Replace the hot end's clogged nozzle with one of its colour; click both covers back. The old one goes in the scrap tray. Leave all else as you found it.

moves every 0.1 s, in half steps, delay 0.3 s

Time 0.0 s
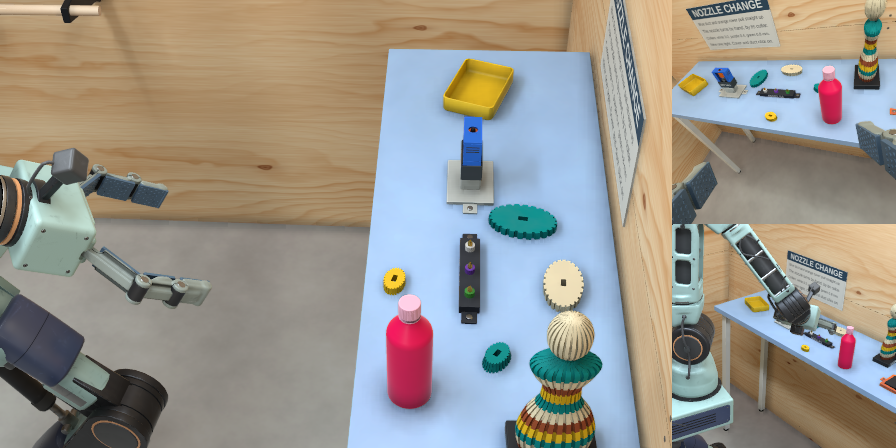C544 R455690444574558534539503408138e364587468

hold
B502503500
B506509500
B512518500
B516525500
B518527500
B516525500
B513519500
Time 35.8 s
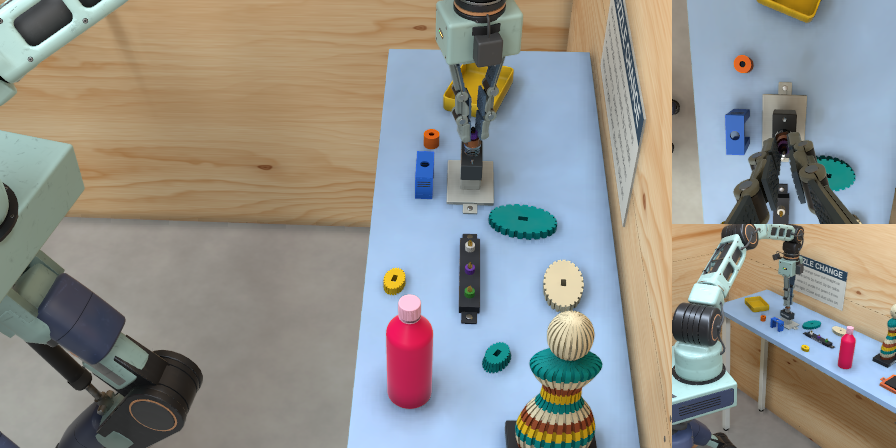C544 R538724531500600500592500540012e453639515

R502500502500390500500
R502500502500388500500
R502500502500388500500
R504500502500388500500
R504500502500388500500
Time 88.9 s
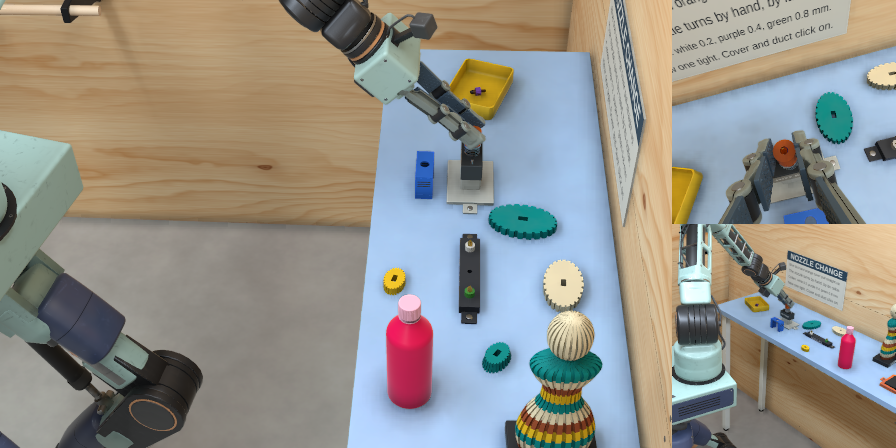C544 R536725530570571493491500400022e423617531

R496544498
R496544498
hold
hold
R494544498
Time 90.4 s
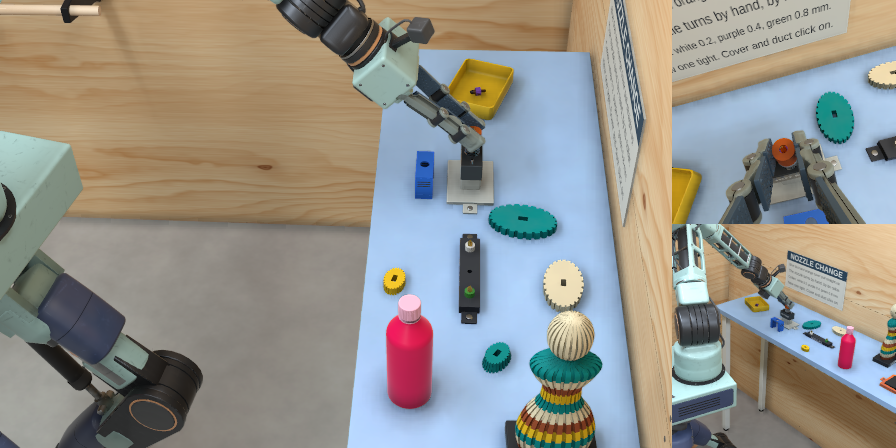C544 R537726530571570493490500400022e420622538

R500498498
R500496498
hold
hold
R500498498500500500519
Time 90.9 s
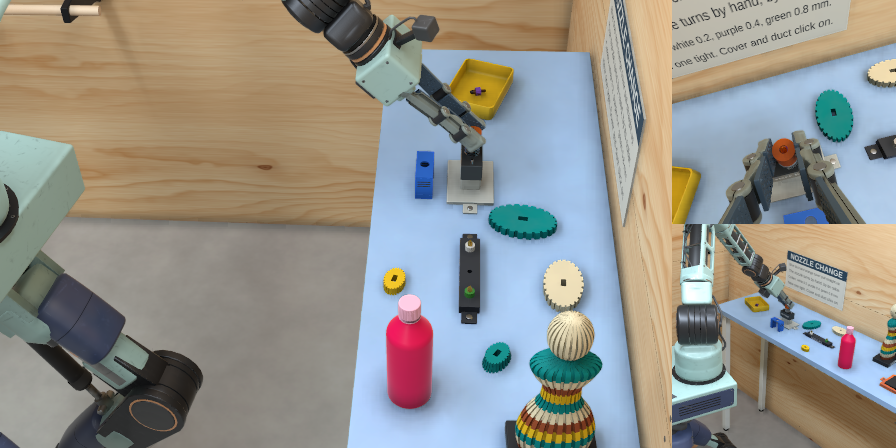C544 R537726530569572493490500400022e425616527

hold
R492492499
R478486502500500500515
R462472503
R446468504500500500538
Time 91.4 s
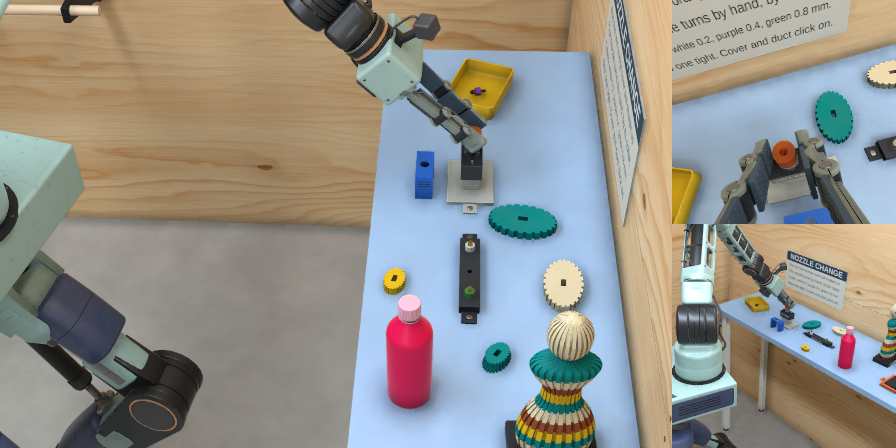C544 R536725530569572493490500400041e424615526

R440486502
R438510501498500502500
R440526500498502504522e457506535
R448536496e497492492
R458542497e525486466
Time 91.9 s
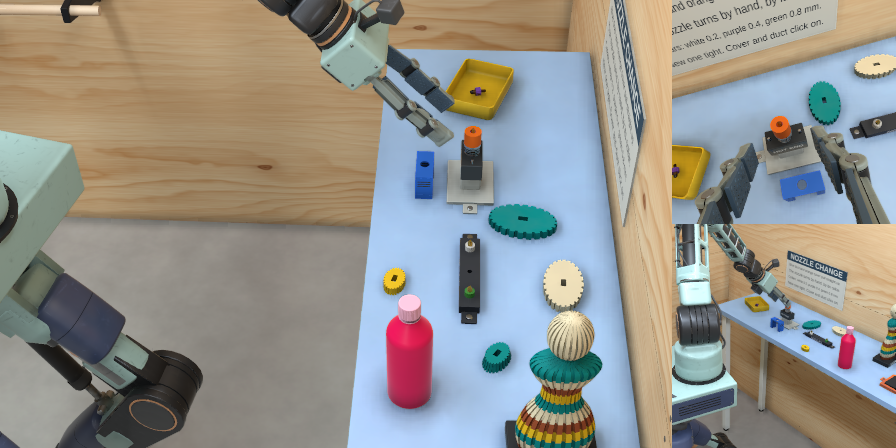C544 R523720531569572494490500400075e411610530

R470540500e528494472
R476534502500498500500e519502487
R486522501e512504497
R494510500
hold
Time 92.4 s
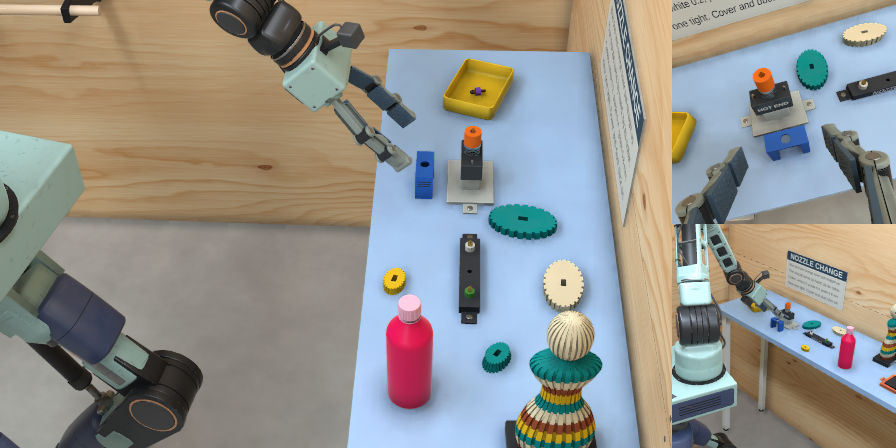C544 R512730531569572493490500401083e414608526

hold
hold
R510512499500500500495
R522526498500500500488
R532538496
R536540497502502502494
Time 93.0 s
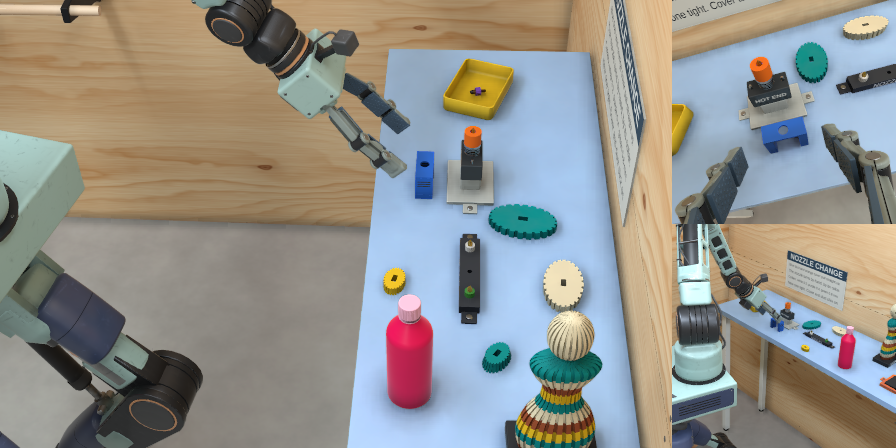C544 R512731531569572493490500400083e415609526

R532538496
R526530498
R514516497
hold
R500498500
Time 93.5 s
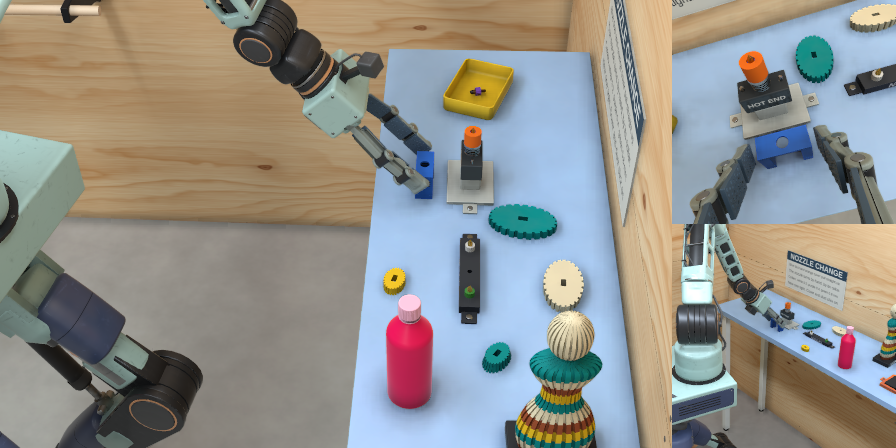C544 R520741530568573493489500401067e426617527

R500498500500500500460
R500500500500500500460
R500500500500500500460
R500500500500500500460
R500500500500500500490
